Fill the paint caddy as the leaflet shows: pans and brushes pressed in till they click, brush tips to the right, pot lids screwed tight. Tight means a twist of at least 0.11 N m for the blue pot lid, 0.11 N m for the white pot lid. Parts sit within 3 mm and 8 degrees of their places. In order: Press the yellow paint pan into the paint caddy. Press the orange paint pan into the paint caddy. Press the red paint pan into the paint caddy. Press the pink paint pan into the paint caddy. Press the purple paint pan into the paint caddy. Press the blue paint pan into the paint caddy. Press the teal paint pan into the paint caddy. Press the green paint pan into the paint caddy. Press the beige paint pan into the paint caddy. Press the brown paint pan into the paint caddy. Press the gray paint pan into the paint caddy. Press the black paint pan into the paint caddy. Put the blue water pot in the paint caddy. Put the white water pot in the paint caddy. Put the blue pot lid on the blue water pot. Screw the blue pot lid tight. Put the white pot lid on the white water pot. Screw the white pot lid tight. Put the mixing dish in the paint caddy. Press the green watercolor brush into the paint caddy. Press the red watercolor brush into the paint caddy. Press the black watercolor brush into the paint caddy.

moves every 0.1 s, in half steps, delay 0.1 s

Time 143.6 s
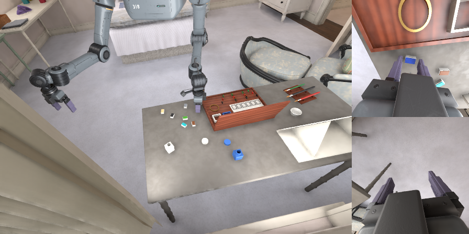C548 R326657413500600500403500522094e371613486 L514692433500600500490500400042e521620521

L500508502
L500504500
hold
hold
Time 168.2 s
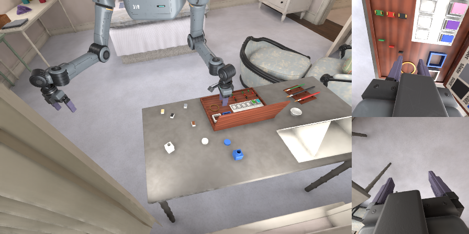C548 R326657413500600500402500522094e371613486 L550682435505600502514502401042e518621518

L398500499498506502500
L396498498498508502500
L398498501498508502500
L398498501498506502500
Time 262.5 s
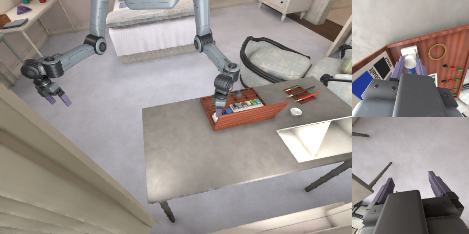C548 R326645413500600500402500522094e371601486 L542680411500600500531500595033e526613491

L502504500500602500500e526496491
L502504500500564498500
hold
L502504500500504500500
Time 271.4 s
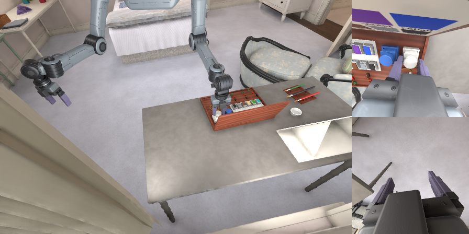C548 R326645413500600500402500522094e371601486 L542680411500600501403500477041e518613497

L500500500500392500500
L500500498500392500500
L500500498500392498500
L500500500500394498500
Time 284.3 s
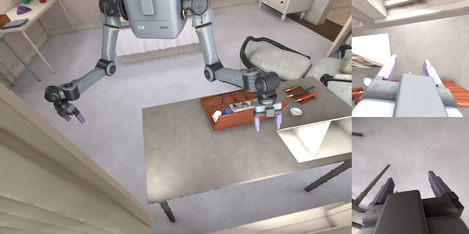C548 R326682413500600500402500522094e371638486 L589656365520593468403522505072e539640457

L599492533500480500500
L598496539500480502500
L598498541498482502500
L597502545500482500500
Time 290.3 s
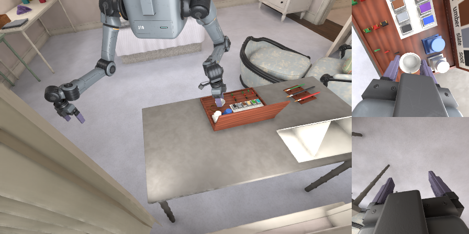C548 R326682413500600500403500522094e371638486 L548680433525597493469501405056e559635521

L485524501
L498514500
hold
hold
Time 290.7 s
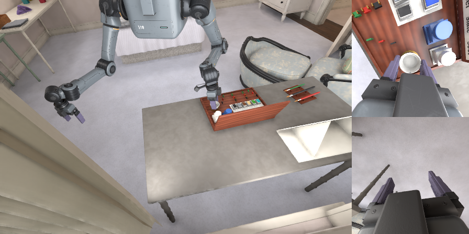C548 R326682413500600500402500522094e371638486 L541685433520598494469500405056e556637521

L500500500
L500502500
L500508500
L500514500
L500516500
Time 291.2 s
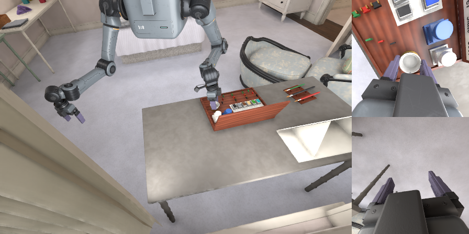C548 R326682413500600500402500522094e371638486 L541686433520598494469500405056e555637521

L500514500
L500512500
L500508500
L500504500
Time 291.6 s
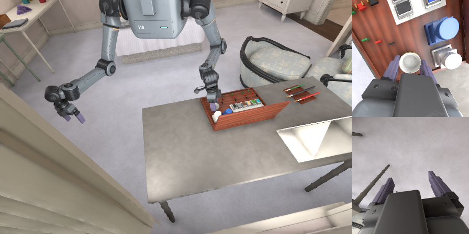C548 R326682413500600500402500522094e371638486 L541689433520598494469500405056e554637521

hold
hold
L500504500500500500514
L500504500500500500511
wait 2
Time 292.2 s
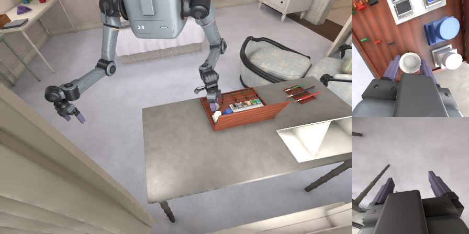C548 R326682413500600500403500522094e371638486 L541689433520598493469500405057e553637521

hold
hold
L500490500
L502476500
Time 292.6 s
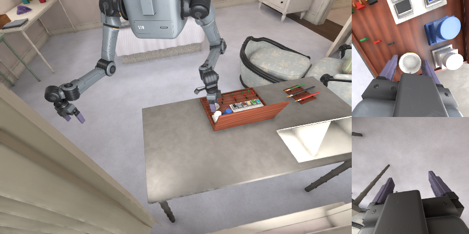C548 R326682413500600500402500522094e371638486 L541689433520598494469500405067e553637521

L520468504500498500500
L548470512500496500500
L575476520498494498460
L595484524499490496460
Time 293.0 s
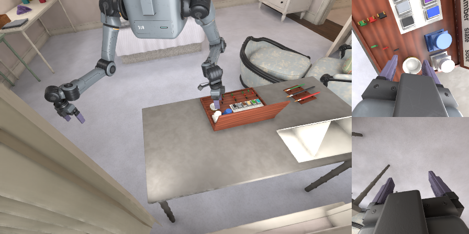C548 R326682413500600500402500522094e371638486 L548683435520598494471500404067e553637524

L605490526499488496460
L607496527499486494500
L607498527499484494461
L611498528499484494500
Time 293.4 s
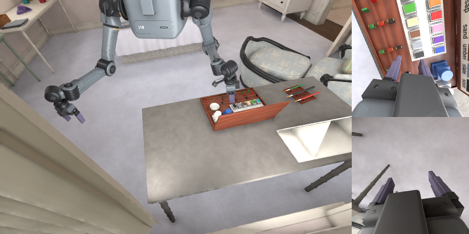C548 R326682413500600500403500522094e371638486 L571681441524597495481500402041e541639529

L610500530500482492500
L610502530500482492500
L611500528500482492500
L609500527499482494500
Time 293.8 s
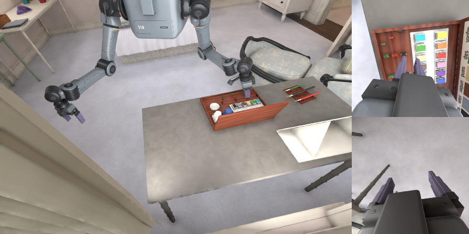C548 R326682413500600500402500522094e371638486 L595681448528596498494500400024e534643522

L609498527501482494500
L611498528502480492500
L611498528502480492500
L608500529502482492500
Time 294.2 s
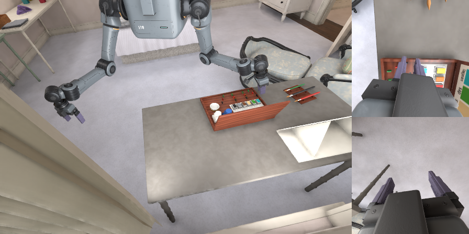C548 R326682413500600500402500522094e371638486 L618681454532595503508500400024e537646511

L609500527500482492500
L609498527499482494500
L611498528501484494500
L611498528501484494500
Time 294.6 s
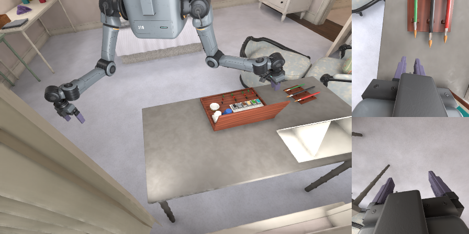C548 R326682413500600500402500522094e371638486 L642681461535593508522500402024e546646500

L609498527501484494500
L607498527501486494500
L599498523501488494500
L588498521501492496500
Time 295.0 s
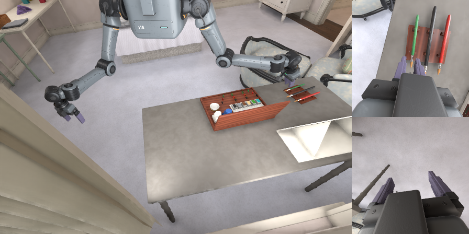C548 R326682413500600500402500522094e371638486 L665681468537592513532500405024e560640489

L567498514501494496500
L545498510
L526498503
L510498500
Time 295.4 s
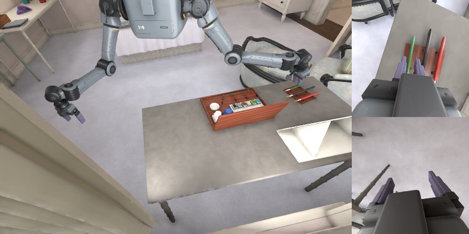C548 R326682413500600500402500522094e371638486 L678681471538591515536500407024e571633484

hold
hold
L500518500
L502536498
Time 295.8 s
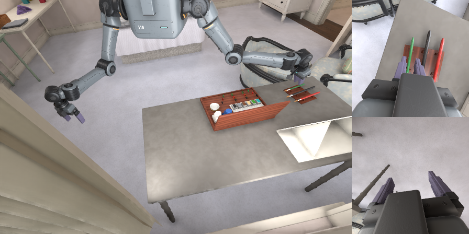C548 R326682413500600500402500522094e371638486 L679681471538591515536500407024e571632483

L500540498
L500534500
L500526500
L500516500500500500483
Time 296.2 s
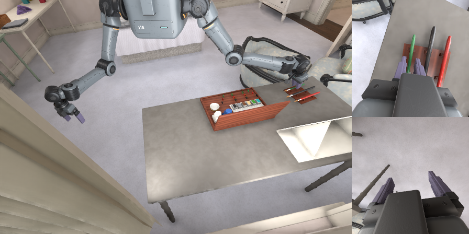C548 R326682413500600500402500522094e371638486 L679690471538591515536500407024e571632481

L502508500
L500504500
hold
hold
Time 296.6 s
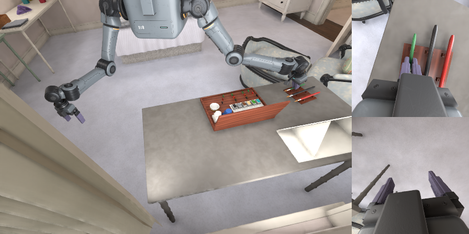C548 R326682413500600500402500522094e371638486 L679692471538591515536500407009e571632481

L500500500500500500497
L500500500500500500497
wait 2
L500486500
L494470499
L470466498
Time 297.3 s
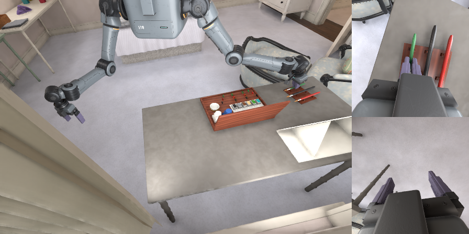C548 R326682413500600500402500522094e371638486 L679691471538591515536500407008e571632481

L440470495500502500500
L413478494
L399486493500504500500
L395490492502506500500
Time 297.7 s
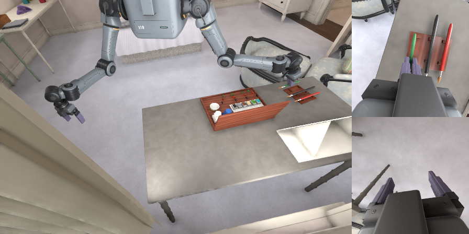C548 R326682413500600500403500522094e371638486 L664683469539591514535500406008e562639488

L395492492502506500500
L395492494500504502500
L393492494500504502500
L393490494500506500500
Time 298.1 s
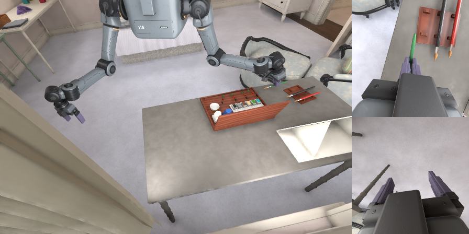C548 R326682413500600500403500522094e371638486 L641681468540591513531500405008e548645503

L395492496500506500500
L395494494502506502500
L395496494502506502500
L395498492
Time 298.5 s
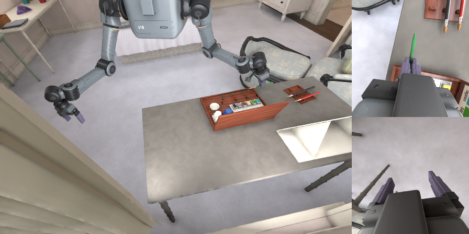C548 R326682413500600500403500522094e371638486 L618679466540591511526500403008e542641523

L393502492500504502500
L395506492500506502500
L397510492500504502500
L413518494500502502500
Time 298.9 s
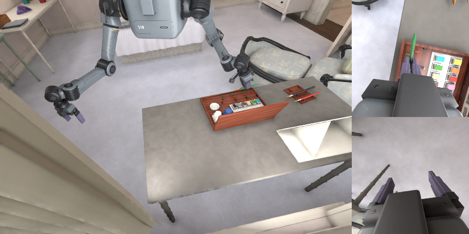C548 R326682413500600500402500522094e371638486 L594679464541591510523500403008e549629539

L435524496500502502500
L462526496
L484524497
L494516499
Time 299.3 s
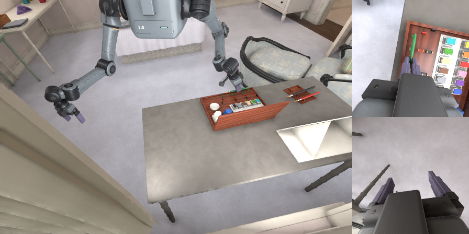C548 R326682413500600500402500522094e371638486 L583684463540591509522500402008e558621542

hold
hold
L502500500
hold
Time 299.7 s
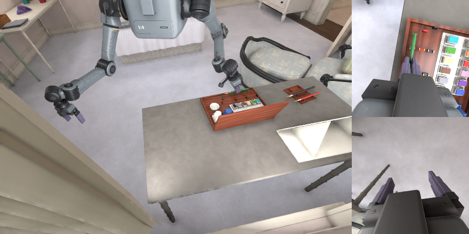C548 R326682413500600500402500522094e371638486 L582686463540591509522500402008e557623542

hold
L500506500
L502512500
L502514500
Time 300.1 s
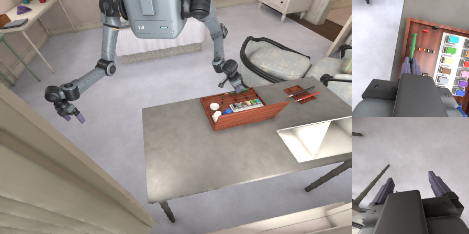C548 R326682413500600500402500522094e371638486 L583687463540591509522500402008e556623542

L500514500
L500516500
L500516500
L500512500
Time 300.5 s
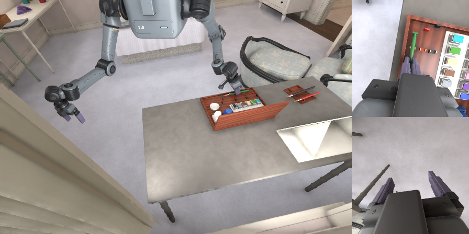C548 R326682413500600500402500522094e371638486 L583690463540591509522500402008e553625542

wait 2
L500506500
L500504500500502500505
L500502500
hold
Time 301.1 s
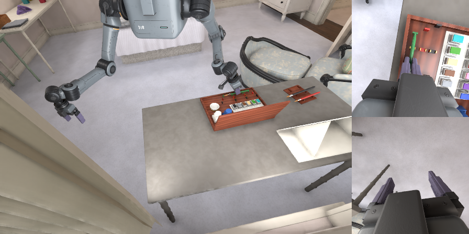C548 R326682413500600500402500522094e371638486 L583690463540591509521500402008e552625542

hold
R500500500
hold
L500498500
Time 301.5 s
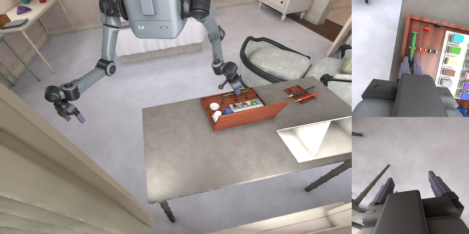C548 R326682413500600500402500522094e371638486 L583690463540591509521500402013e552626542

L500484500
L506470499
L534466493500498500500
L564470487500496500511
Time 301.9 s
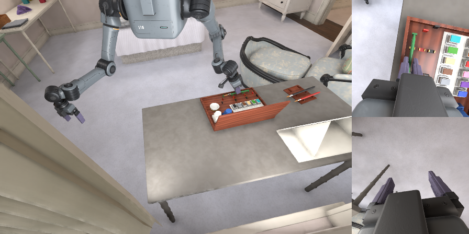C548 R326682413500600500403500522094e371638486 L583687463540591509521500402013e554624542

L587478484500496500500
L604486483500496498500
L610492481500496498500
L610494481500496498500
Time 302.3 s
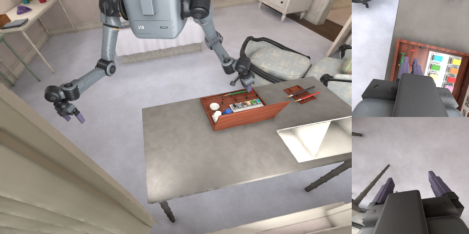C548 R326682413500600500403500522094e371638486 L601682460540591510524500403013e546634533

L612496483500494498500
L612496483500494498500
L612496481500494498500
L612496481500494498500
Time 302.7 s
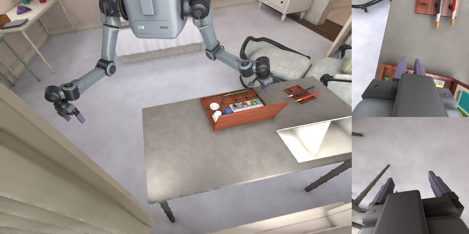C548 R326682413500600500402500522094e371638486 L625681457539591512528500404024e547642514

L612496483500496498500
L612496485500496498500
L614496483500494498500
L614496483498494498500
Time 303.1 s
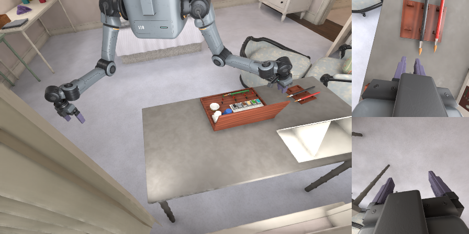C548 R326682413500600500402500522094e371638486 L650681453538591513532501405024e557641495

L612496483498496498500
L610498483500496498500
L599498484
L583496487498498498500
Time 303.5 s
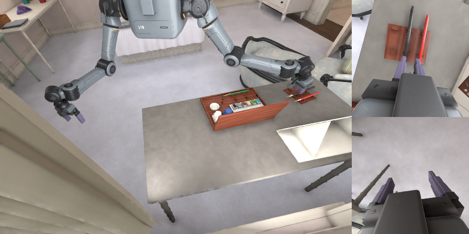C548 R326682413500600500402500522094e371638486 L674681450537592515535501406024e572630477

L557498492
L536498495
L519498498
hold
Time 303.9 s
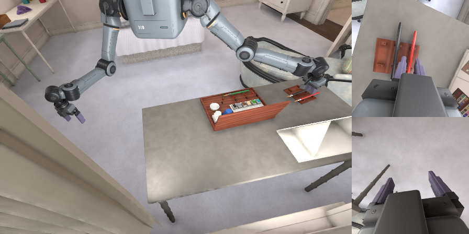C548 R326682413500600500402500522094e371638486 L687681448538592515536500407024e583617469

L502498500500500500500
hold
hold
hold
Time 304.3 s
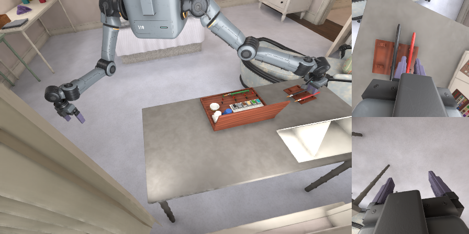C548 R326682413500600500402500522094e371638486 L688681448538592515536500407024e584616469

hold
L502518500
L502536498
L500540498
L500536498
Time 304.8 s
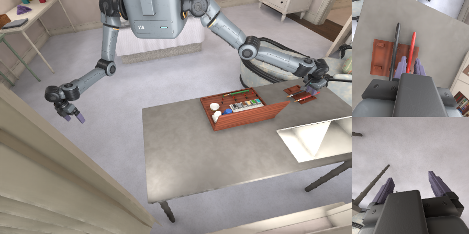C548 R326682413500600500402500522094e371638486 L688685448538591515536500407024e585614468

L500526500
L500516500500500500483
L500508500
L500504500
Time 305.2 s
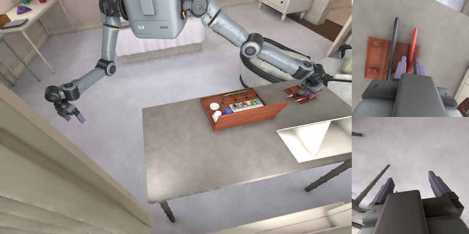C548 R326682413500600500402500522094e371638486 L688691448538591515536500407024e587610466

L500502500
hold
hold
hold
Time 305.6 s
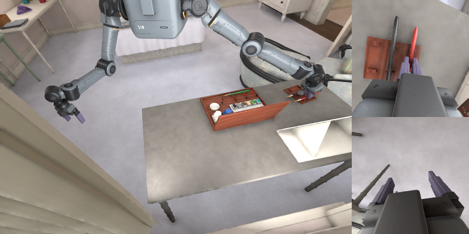C548 R326682413500600500402500522094e371638486 L688691448538591515536500407010e587609466

hold
L500500500500500500496
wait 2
L500486500
L496472501
L474470505502502500500
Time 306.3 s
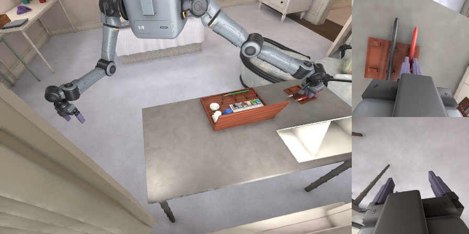C548 R326682413500600500403500522094e371638486 L688689447538591514536500407010e587611466

L450472506e442580524
L425478508502502498500e429586536
L408484511502504498500e425582554
L397490513500504500500
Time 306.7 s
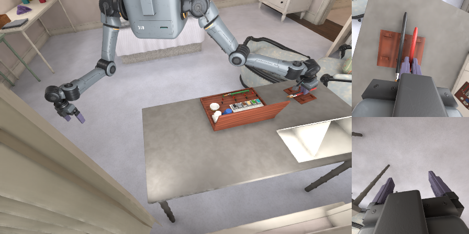C548 R326682413500600500403500522094e371638486 L676683449539591514534500406010e575627472

L397492513500504502500
L397494511502504502500
L398494509502504502500
L398494509500504502500
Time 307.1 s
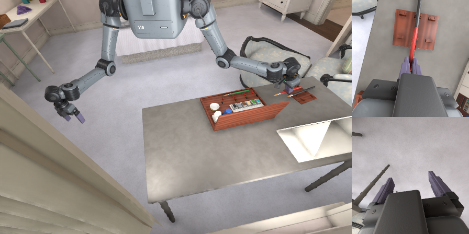C548 R326682413500600500403500522094e371638486 L653681451540591513531500405010e560640488

L397494511500506502500
L396494508502506502500
L396496507502506500500
L398496507500504500500
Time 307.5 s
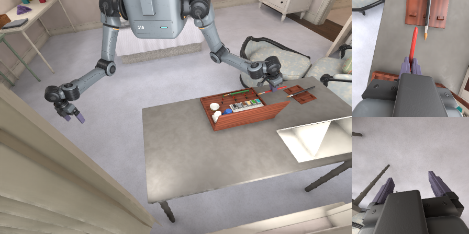C548 R326682413500600500403500522094e371638486 L630679453540591511527500404010e554642507

L396498508500504502500
L396502508500504502500
L398504509500504502500
L400506509502504502500
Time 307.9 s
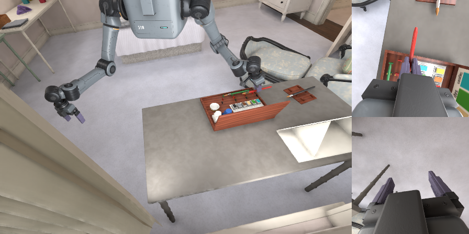C548 R326682413500600500402500522094e371638486 L607678455540591509524499403010e555635525

L402510508502504502500
L416518509
L433526506
L458528503500500502500
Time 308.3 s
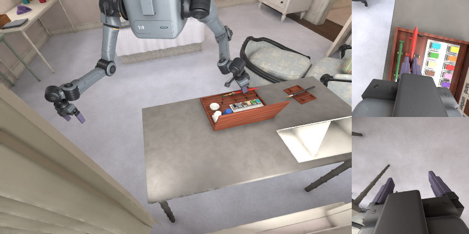C548 R326682413500600500402500522094e371638486 L588681457540591509522500402010e563625534

L485526501
L498518500
hold
hold
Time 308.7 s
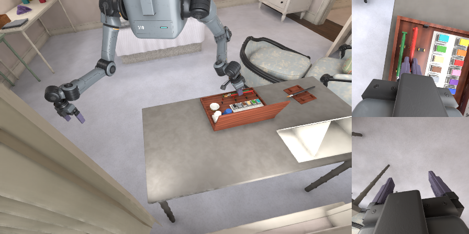C548 R326682413500600500402500522094e371638486 L584686457539592509522500402010e562625535

hold
hold
L500506500
L500514500
L498516502
